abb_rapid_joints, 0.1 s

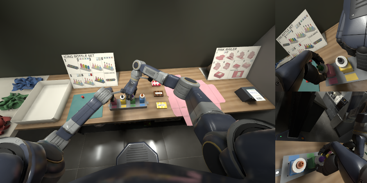R joints 6 67 -78 46 101 -91 -104, 474 7 118, 0 0 -100, -78 62 0, 30, tips 15 24 125, 24 69 126, 6 69 125, -10 40 66, -22 39 59. L joints 53 36 -90 107 6 -85 58, 473 158 118, 0 0 -100, -97 -24 0, 30, tips 15 -23 125, 24 -68 126, 6 -68 126, -10 -40 66, -21 -39 60. Torso joints 720. Base. Camera 106 -5 710, 57 -4 -82, -7 -100 0
T_ROB_R: MoveAbsJ [5.7,66.7,-77.5,46.4,100.5,-91.0,-103.7], vmax, fine, tool0;
T_ROB_R: g_MoveTo 30.4;
T_ROB_R: Set_thumb [14.8,23.5,124.7];
T_ROB_R: Set_index [24.3,69.0,125.6];
T_ROB_R: Set_middle [5.8,68.8,125.3];
T_ROB_R: Set_ring [-9.9,40.4,65.9];
T_ROB_R: Set_little [-21.7,39.0,59.4];
T_ROB_L: MoveAbsJ [52.9,36.5,-89.6,107.3,5.9,-85.1,58.2], vmax, fine, tool0;
T_ROB_L: g_MoveTo 30.4;
T_ROB_L: Set_thumb [15.2,-22.8,124.5];
T_ROB_L: Set_index [23.8,-68.1,125.8];
T_ROB_L: Set_middle [6.2,-68.3,125.6];
T_ROB_L: Set_ring [-9.7,-40.4,66.2];
T_ROB_L: Set_little [-21.0,-39.3,59.5];
Set_torso [719.6];
Set_base [0.0,0.0,0.0];

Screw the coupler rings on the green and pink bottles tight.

T_ROB_R: MoveAbsJ [14.0,63.6,-78.0,57.6,98.2,-80.9,-85.6], vmax, fine, tool0;
T_ROB_R: g_MoveTo 14.0;
T_ROB_R: Set_thumb [15.8,38.5,120.7];
T_ROB_R: Set_index [23.3,62.0,123.6];
T_ROB_R: Set_middle [5.8,63.8,123.3];
T_ROB_R: Set_ring [-9.9,40.4,65.2];
T_ROB_R: Set_little [-20.7,39.0,58.4];
T_ROB_L: MoveAbsJ [60.7,42.1,-94.4,108.2,18.8,-72.3,41.5], vmax, fine, tool0;
T_ROB_L: g_MoveTo 13.3;
T_ROB_L: Set_thumb [16.2,-41.8,119.5];
T_ROB_L: Set_index [22.8,-59.1,122.8];
T_ROB_L: Set_middle [6.1,-61.3,122.6];
T_ROB_L: Set_ring [-9.8,-40.4,63.2];
T_ROB_L: Set_little [-21.0,-39.3,56.5];
Set_torso [718.6];
Set_base [0.0,0.2,0.0];
